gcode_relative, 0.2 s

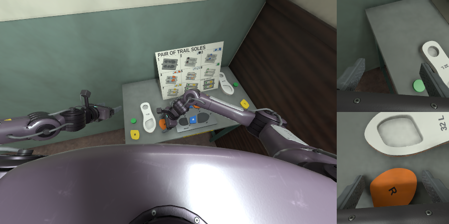R 365 48 878, -10 46 -88, 97 22 0, 90. L 402 318 1016, 68 -13 -72, -18 -98 1, 86. Base. Camera 118 4 1533, 45 2 -89, 4 -100 0

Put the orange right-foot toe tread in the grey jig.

T1 G91 G1 X0.0 Y0.0 Z0.0 A0.0 B0.0 C0.0 S68.0
